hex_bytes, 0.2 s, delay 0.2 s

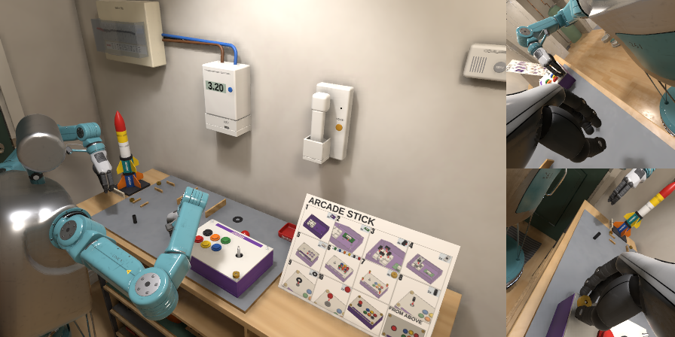R -247 748 936, 0 100 -1, -61 1 79, 14, tips 15 32 124, 23 60 125, 6 61 125. L -567 699 1194, 0 100 0, -69 0 73, 15, tips 15 -32 124, 24 -62 125, 6 -61 125. Base. Camera 842, 0 46 89, 100 1 0

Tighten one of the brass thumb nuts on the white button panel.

8007F68007FB8159E3FFF7F57A681280B82B810807826810800800800800800800D8F800800800800800800800800800800800800
